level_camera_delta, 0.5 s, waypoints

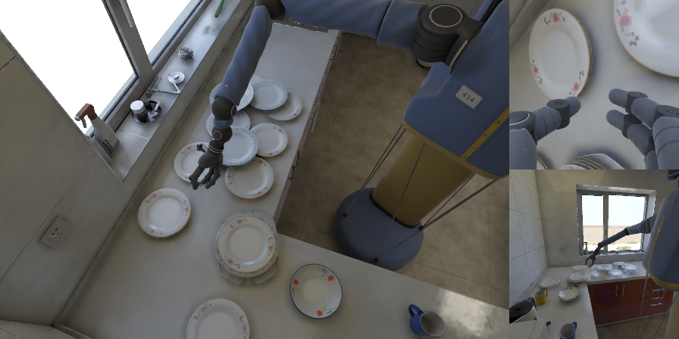R -248 1144 616, -41 83 -38, 61 55 57, 34, tips 0 -29 177, 15 28 178, -15 28 178. Base. Camera 1253, -2 86 51, 100 2 0

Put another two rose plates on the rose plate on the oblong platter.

R478500519496512505501t500500500i500500500m500500500 B500500500
